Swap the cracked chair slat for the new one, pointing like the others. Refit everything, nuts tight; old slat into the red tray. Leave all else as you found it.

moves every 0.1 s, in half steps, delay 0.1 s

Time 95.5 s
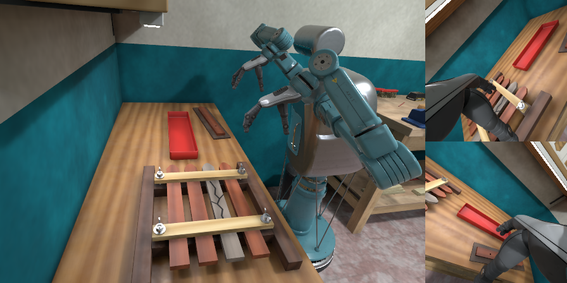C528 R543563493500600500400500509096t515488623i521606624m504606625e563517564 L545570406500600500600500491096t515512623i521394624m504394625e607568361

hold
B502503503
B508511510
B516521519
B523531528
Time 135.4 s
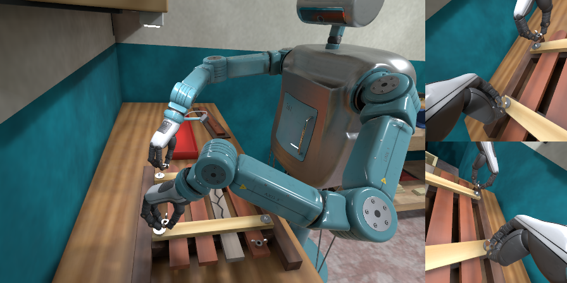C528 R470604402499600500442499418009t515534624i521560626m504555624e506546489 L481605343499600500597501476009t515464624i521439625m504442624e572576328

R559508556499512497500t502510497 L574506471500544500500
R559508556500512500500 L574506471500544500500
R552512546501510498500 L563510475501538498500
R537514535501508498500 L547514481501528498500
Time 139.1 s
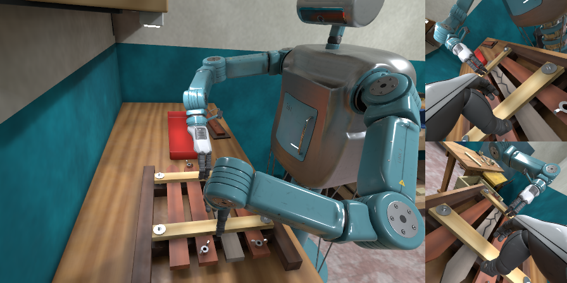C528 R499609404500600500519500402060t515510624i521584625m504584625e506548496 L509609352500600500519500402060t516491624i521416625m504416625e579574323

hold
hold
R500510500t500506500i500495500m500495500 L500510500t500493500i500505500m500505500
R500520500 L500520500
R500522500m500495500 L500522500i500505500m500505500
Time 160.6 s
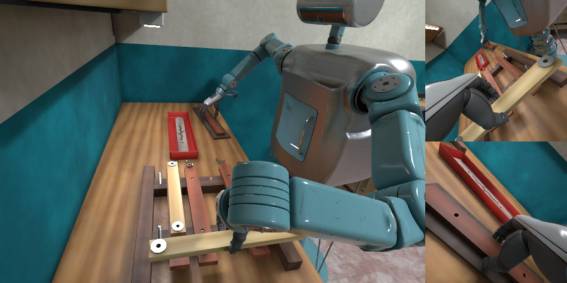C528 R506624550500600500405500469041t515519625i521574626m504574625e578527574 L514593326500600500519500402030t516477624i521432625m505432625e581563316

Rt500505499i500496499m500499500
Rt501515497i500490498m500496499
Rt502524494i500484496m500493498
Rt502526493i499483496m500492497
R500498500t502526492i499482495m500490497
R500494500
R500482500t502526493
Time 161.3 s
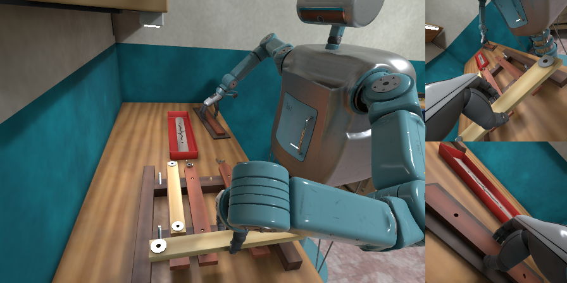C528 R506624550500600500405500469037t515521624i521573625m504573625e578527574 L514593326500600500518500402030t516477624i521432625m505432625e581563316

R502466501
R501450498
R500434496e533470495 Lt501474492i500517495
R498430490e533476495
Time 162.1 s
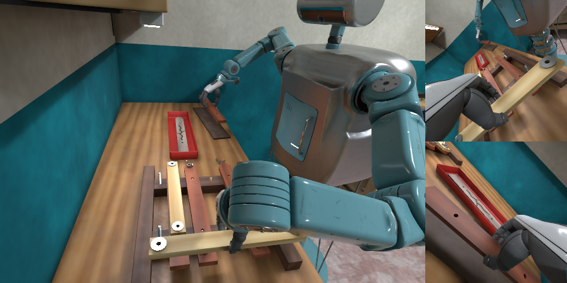C528 R505603545500600500405500469036t515521624i521572625m504573625e586518572 L514593326500600500519500402030t515477624i522432625m505431626e581563316

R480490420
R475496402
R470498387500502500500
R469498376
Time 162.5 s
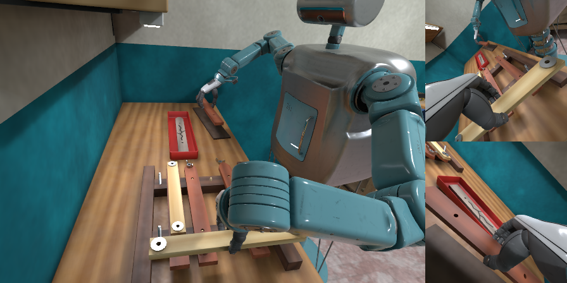C528 R501601529500600500405501470036t515521624i521572625m504573625e579524573 L514593326500600500518500402030t515477624i522432625m505431626e581563316

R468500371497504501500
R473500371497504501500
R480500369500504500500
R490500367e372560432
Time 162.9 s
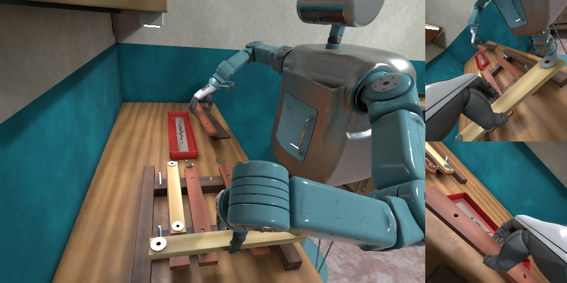C528 R494601502500600500404500472036t515521624i521572625m504573625e555537570 L514593326500600500518500402030t515477624i522432625m505431626e581563316

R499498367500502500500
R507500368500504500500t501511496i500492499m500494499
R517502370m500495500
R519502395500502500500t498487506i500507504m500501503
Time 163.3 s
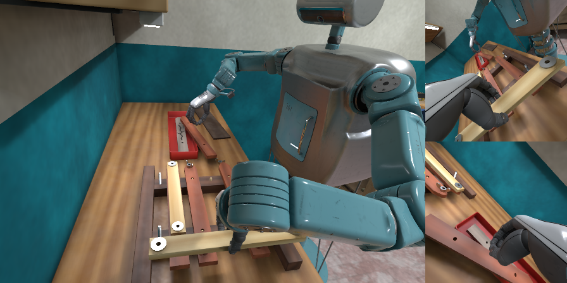C528 R493601473500600500403500475000t517545618i521556621m504563622e529550552 L514593326500600500518500402030t515477624i522432625m505431626e581563316

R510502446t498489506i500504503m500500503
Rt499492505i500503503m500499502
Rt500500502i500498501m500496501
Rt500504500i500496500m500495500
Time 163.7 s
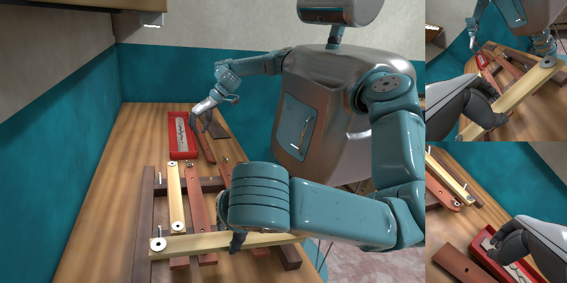C528 R495601459500600500403500476011t515535624i521560625m504562625e519556539 L514593326500600500518500402030t515477624i522432625m505431626e581563316

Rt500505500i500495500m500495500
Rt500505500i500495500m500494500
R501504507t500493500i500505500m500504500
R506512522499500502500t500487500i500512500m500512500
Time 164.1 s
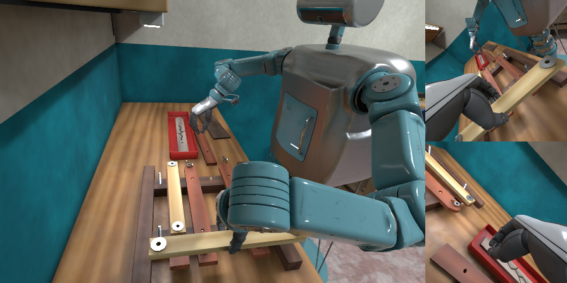C528 R495601460500600500403500476000t515540624i521555626m504555626e520556540 L514593326500600500519500402030t515477624i522432625m505431626e581563316

R511524540499500506500t500481500i500518500m500513499
R513536560498502510500t500481500i500518500m500515500
R516542570497502512500m500513500 Lt503474492
R517544572496500514500
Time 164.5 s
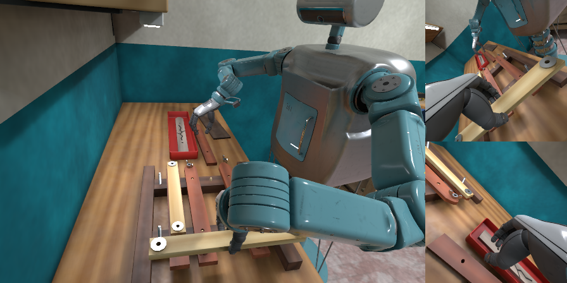C528 R497607470495600499403495477037t515521625i521574626m504571625e530556551 L514593326500600500518500402030t515477624i522432625m505431626e581563316

R517542568496500514500
R515540556498502510500
R510538541498500506500
R504536521498500504500
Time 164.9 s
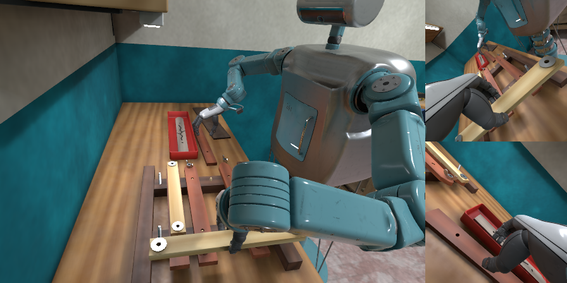C528 R500615482487599497404487477047t515516624i521577625m504578625e540554560 L514593326500600500519500402030t516477624i522432625m505431626e581563316

R502530510
R501516503
hold
hold
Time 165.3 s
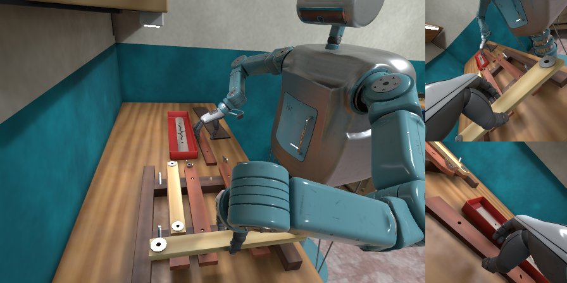C528 R501621485485599496404485478047t515516624i521577625m504578625e543555562 L514593326500600500519500402030t516477624i522432625m505431626e581563316

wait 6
R499500497499500502500
hold
hold
hold
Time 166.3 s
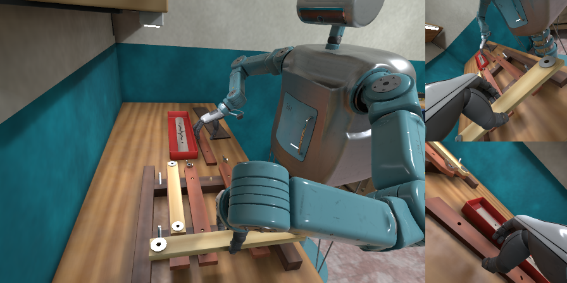C528 R500621484484599496404484478047t515516624i521577625m504578625e543555561 L514593326500600500518500402030t516477624i522432625m505431626e581563316

R499506502
R497512501
R497516501
R498520499501498498500
R498522499
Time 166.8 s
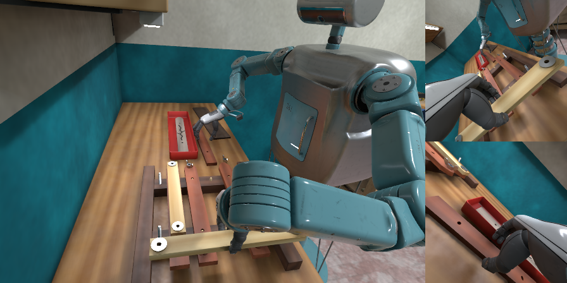C528 R500622484483598496404482477047t515516624i521577625m504577625e543556561 L515593326500600500518500402030t516477624i522432625m505431626e581563316

R499524502
R501524503
R505524504m501501502
R509524504m501501502
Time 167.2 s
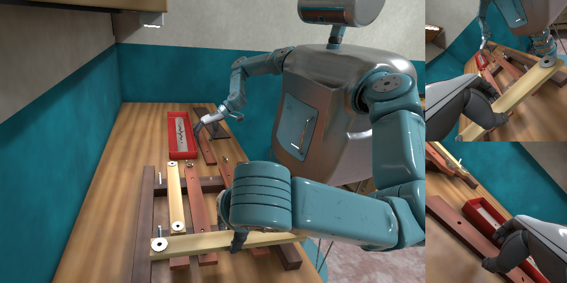C528 R500622484481598496405480477047t515516624i521577625m503577624e543557561 L515593326500600500518500402030t516477624i522432625m505431626e581563316

R511522505
R512504503
R515504504
R512504503m500497499
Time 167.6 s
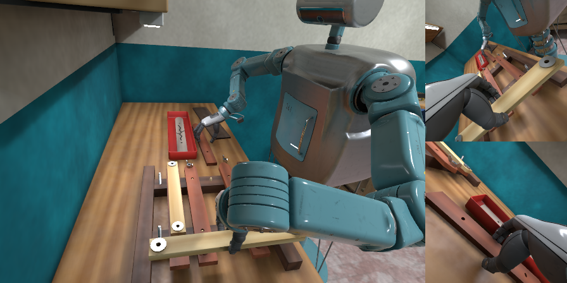C528 R502625485483599496404483477049t515516624i521578625m504580626e544557561 L514593326500600500518500402030t516477624i522432625m505431626e581563316

R507502503m500496499
R499498506503500488500
R493494510504502480500m500495499
R488490512505502478500e487474501
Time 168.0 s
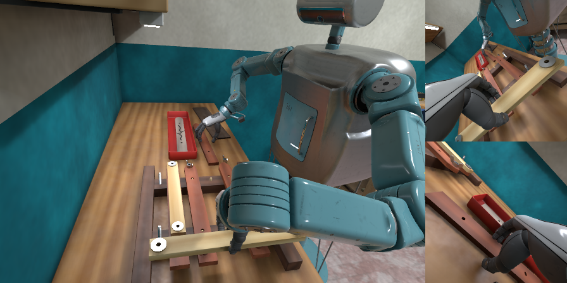C528 R503624486489599497403488477048t515516624i521578625m504579625e544555562 L514593326500600500519500402030t516477624i522432625m505431626e581563316

R487488510504500480500
R491490505503500488500m500499500
Rm500501500
Rm500502500
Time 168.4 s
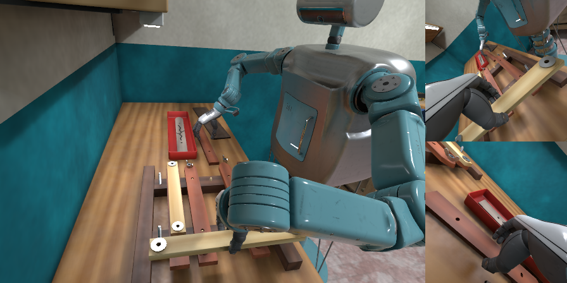C528 R501623488500600500403500477047t515516624i521578625m504576625e542552562 L514593326500600500518500402030t516477624i522432625m505431626e581563316

R500500500
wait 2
R497502503500498500500t500501500
R491504505m500499500
R491506505
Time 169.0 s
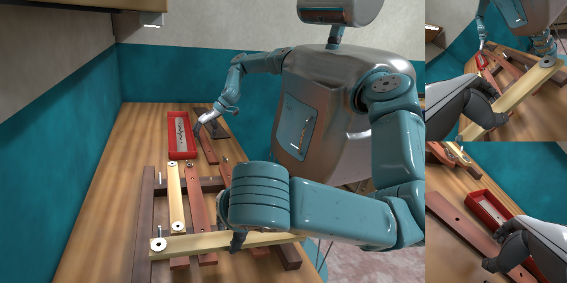C528 R501623488500600500403500476047t515516624i521578625m504578625e542552562 L514593326500600500518500402030t516477624i522432625m505431626e581563316

R495508502
R500512500
R500512500m500501501
R500510500
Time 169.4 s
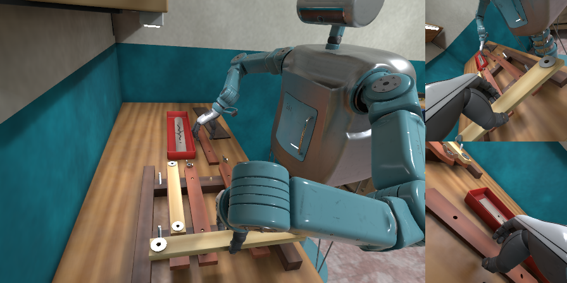C528 R500624488500600500403500476046t515516624i521578625m504576625e542552562 L514593326500600500518500402030t516477624i522432625m505431626e581563316

R500506500m499501501
hold
hold
Rm500500499
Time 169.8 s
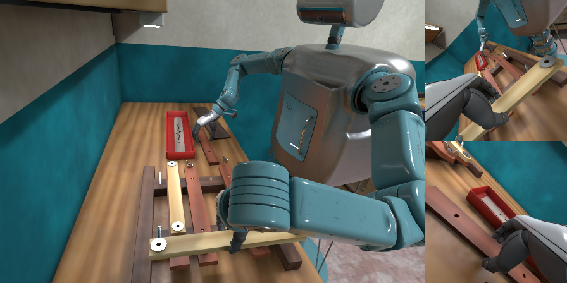C528 R500626488500600500403500476047t515516624i521578625m503578626e542553561 L514593326500600500518500402030t516477624i522432625m505431626e581563316

Rt500503500i500497500m501496499
Rt500505500i500495500m501494500
Ri500495500m500495500
Rt500504500i500495500m500501500
Rt500501500i500499500m500499500
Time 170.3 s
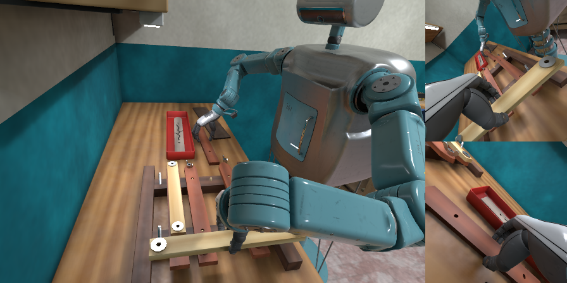C528 R500626488500600500403500476040t515519625i521573626m504574626e542553561 L514593326500600500518500402030t516477624i522432625m505431626e581563316

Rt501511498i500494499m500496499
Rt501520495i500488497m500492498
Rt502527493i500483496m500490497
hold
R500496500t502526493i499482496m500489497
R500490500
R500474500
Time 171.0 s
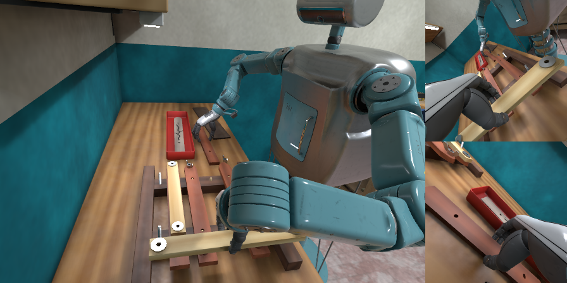C528 R500625488500600500403500476037t515521624i521572625m504572625e542553561 L514593326500600500518500402030t516477624i522432625m505431626e581563316

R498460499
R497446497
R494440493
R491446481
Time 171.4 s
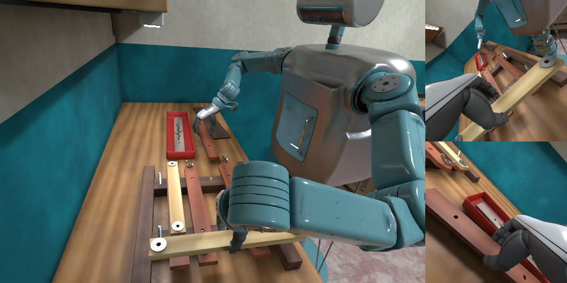C528 R499614488500600500403500476012t516536621i520561623m504566623e542549563 L514593326500600500518500402030t516477624i522432625m505431626e581563316

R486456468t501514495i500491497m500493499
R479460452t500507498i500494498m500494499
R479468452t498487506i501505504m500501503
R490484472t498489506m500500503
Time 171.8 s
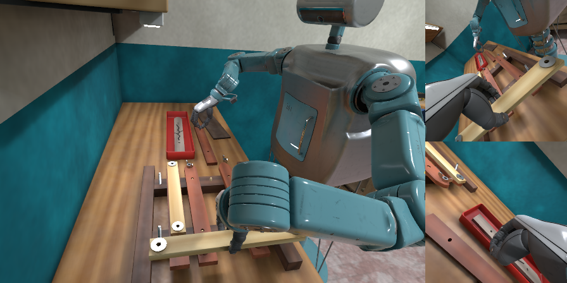C528 R496606480500600500403500476000t517546618i520556622m504559622e537550559 L514593326500600500519500402030t516477624i522432625m505431626e581563316

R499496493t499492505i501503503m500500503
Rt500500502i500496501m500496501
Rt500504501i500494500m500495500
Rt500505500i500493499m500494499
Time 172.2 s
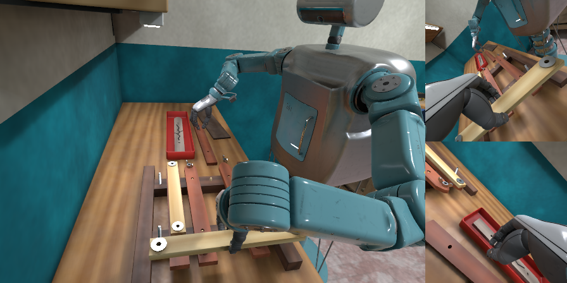C528 R495605478500600500403500476005t515537625i521557626m504557626e533550556 L514593326500600500518500402030t516477624i522432625m505431626e581563316

R502502501t500498500i500500499m500501500
R504512511t500491500i500509500m500509500
R508524521t500484500i500516500m500514500
R514534532500502500500t500482500i500519500m500518500
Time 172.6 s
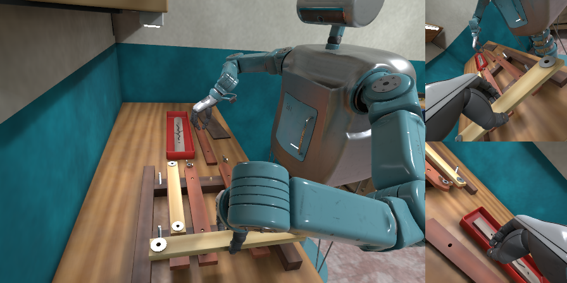C528 R496607479500600500403500476011t515534625i521559625m504560625e534551557 L514593326500600500518500402030t516477624i522432625m505431626e581563316

R517542538500504500500t500484500i500516500m500515500
R514546534
R510546526500502500500m500505500
R507540514500502500500
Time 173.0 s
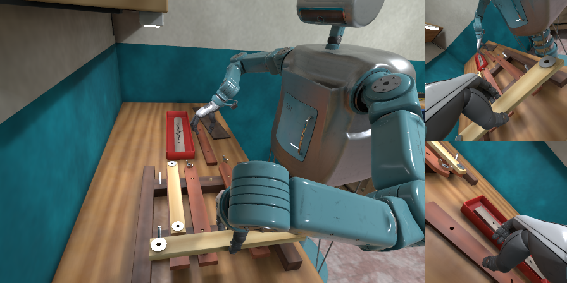C528 R499616486500600500402500478046t515517625i521577625m504577625e541551561 L514593326500600500519500402030t516477624i522432625m505431626e581563316

R502532505
R500520500
hold
hold
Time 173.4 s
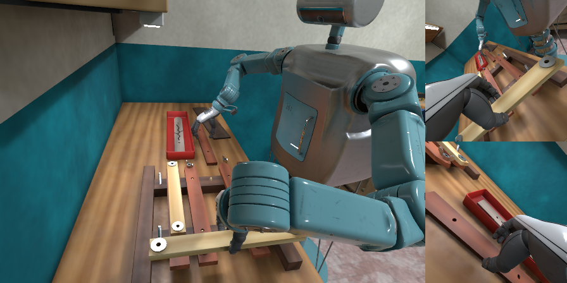C528 R499622488500600500402500479048t515516625i521578625m504578625e542553561 L514593326500600500519500402030t516477624i522432625m505431626e581563316

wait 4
R502508501
R502518501
R502520501
R500518500
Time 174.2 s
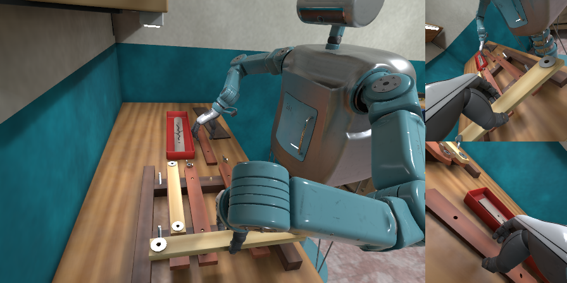C528 R500624488500600500402500479048t515516625i521578625m504578625e542554561 L514593326500600500518500402030t516477624i522432625m505431626e581563316

R500514500
R500510500
hold
hold
